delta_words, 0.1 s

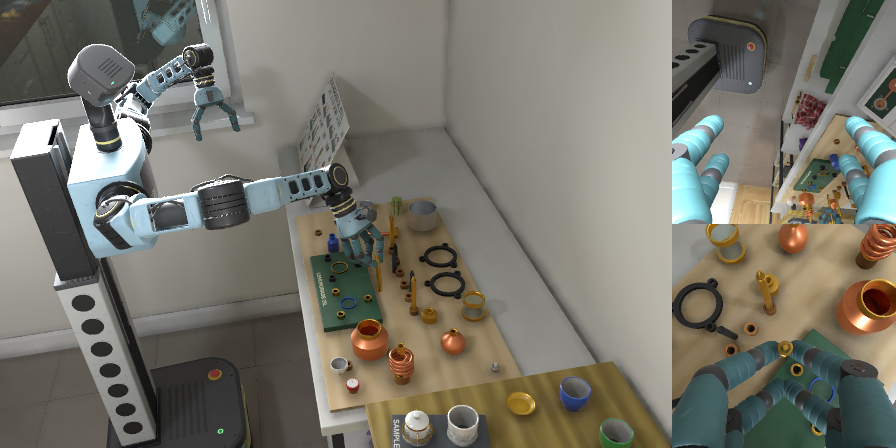R 10 969 1227, 39 86 -33, -66 1 -76, 4, tips 19 -9 130, 19 11 131, -19 5 130, -19 -5 130. L -421 852 1743, 13 94 -32, 93 0 38, 99, tips 19 58 131, 19 -57 131, -19 -57 131, -19 57 131. Base. Camera 1110, -4 57 82, 100 8 0

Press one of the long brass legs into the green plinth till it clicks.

R left 28 down 7 away 1 tipleft 1 close 4t500528482i500457465m500462466r500538466 L right 0 open 1t500500500i500500500m500500500r500500500
